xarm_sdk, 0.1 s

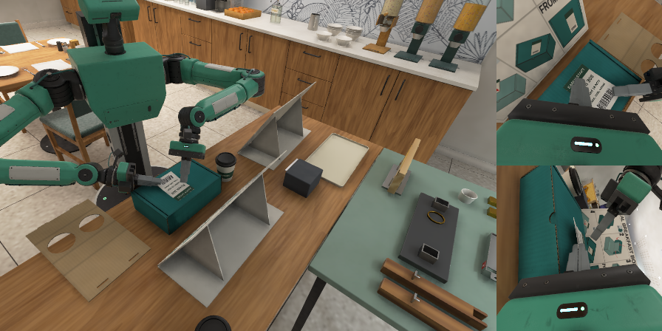R 590 -81 882, 51 84 -19, 24 7 97, 0. L 649 -11 908, 47 -44 -77, -68 -73 0, 0. Base. Camera 1279 -283 1529, -59 51 -63, 60 80 8
right.set_servo_cartesian([589.9, -81.1, 881.6, 101.1, -9.4, 147.2])
right.set_gripper_position(0)
left.set_servo_cartesian([649.0, -11.1, 908.2, -179.8, -40.1, -43.0])
left.set_gripper_position(0)
base.move(0.0, 0.0, 0.0)

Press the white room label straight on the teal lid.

right.set_servo_cartesian([590.1, -81.3, 881.9, 101.4, -9.2, 147.1])
left.set_servo_cartesian([653.8, -23.2, 886.0, -179.7, -40.2, -43.0])
